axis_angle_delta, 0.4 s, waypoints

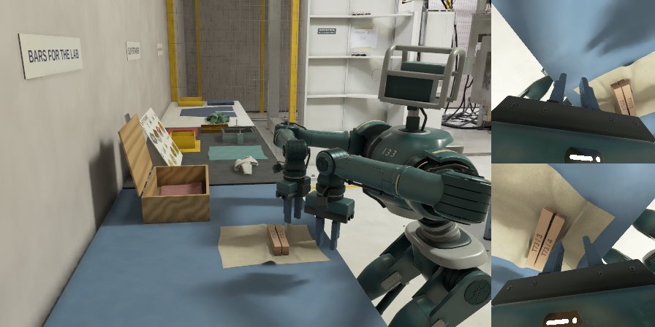R 385 12 64, 1 0 -100, -76 -65 -1, 37. L 348 244 93, 1 0 -100, 74 -67 1, 26. Base. Camera 633 1145 563, -9 -96 -28, -100 9 0

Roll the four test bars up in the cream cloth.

right position: -3.5 -3.0 0.1; rotation: -0.01 0.01 1.00 27.3; gripper: 2.9
left position: -1.5 -4.4 -1.2; rotation: 0.01 0.00 -1.00 27.2
